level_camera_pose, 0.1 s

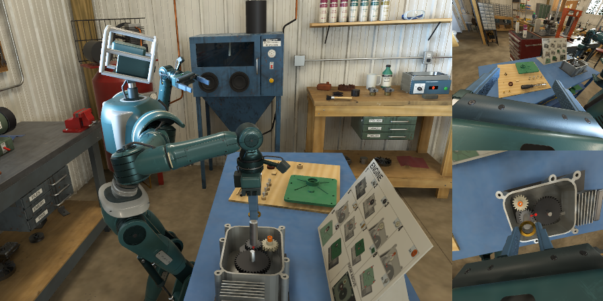R 57 486 776, 5 100 -5, -12 -5 -99, 32. L -137 292 1554, 78 24 -58, -61 12 -78, 110. Base. Camera 682, -1 37 93, 100 4 0
R514621444505600495488495401032 L466573639578524442439512422110 B500500500

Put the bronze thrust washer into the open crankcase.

R514624444501600499488499401000 L466573638
